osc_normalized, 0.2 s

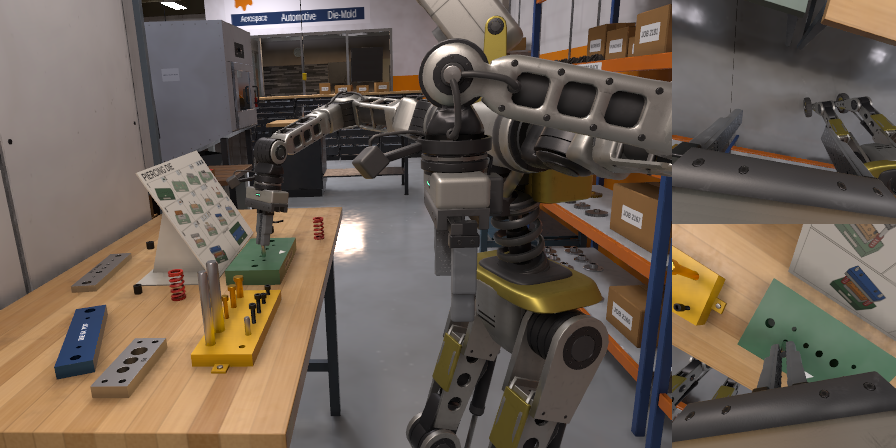R 430 -339 947, 18 8 -98, 41 -91 0, 8. L 336 386 1083, 0 0 -100, -35 -94 0, 110. Base. Camera 586 831 1283, -27 -93 -25, -96 29 -4

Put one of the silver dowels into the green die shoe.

[-0.001, -0.002, -0.034, 0.000, 0.000, 0.000, 1.00, 0.000, 0.000, 0.000, 0.000, 0.000, 0.000, -1.00, 0.000, 0.000, 0.000]
